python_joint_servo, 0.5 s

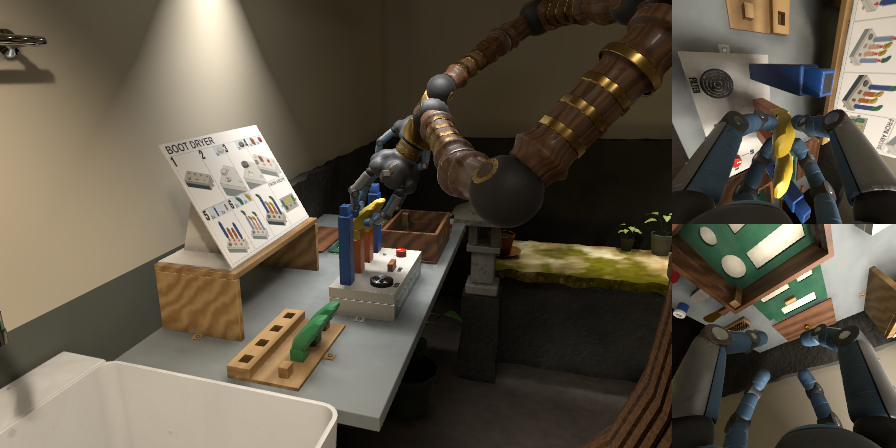R joints 71 93 -120 118 40 -56 60, 680 -458 268, 51 -18 -84, 85 21 48, 70, tips 0 -45 178, 45 0 179, 0 45 179, -45 0 179. L joints 28 44 -87 109 14 -91 -71, 683 -42 223, 56 -5 -83, 64 66 39, 33, tips 0 27 179, 26 0 179, 1 -25 179, -27 1 179. Torso joints 543. Base. Camera 416 1149 555, 27 -92 -28, -96 -27 -3
right.servo_j([1.232, 1.631, -2.087, 2.057, 0.701, -0.971, 1.047])
right.gripper.move(0.070)
right.move_thumb(0.000, -0.045, 0.178)
right.move_index(0.045, 0.000, 0.179)
right.move_middle(0.000, 0.045, 0.179)
right.move_ring(-0.045, 0.000, 0.179)
left.servo_j([0.495, 0.763, -1.521, 1.897, 0.251, -1.586, -1.248])
left.gripper.move(0.033)
left.move_thumb(0.000, 0.027, 0.179)
left.move_index(0.026, 0.000, 0.179)
left.move_middle(0.001, -0.025, 0.179)
left.move_ring(-0.027, 0.001, 0.179)
torso.move(0.543)
base.move(0.000, 0.000, 0.000)

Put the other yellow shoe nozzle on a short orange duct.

left.gripper.move(0.045)
left.move_thumb(0.000, 0.035, 0.179)
left.move_index(0.035, 0.001, 0.179)
left.move_middle(0.000, -0.034, 0.179)
left.move_ring(-0.035, 0.000, 0.179)
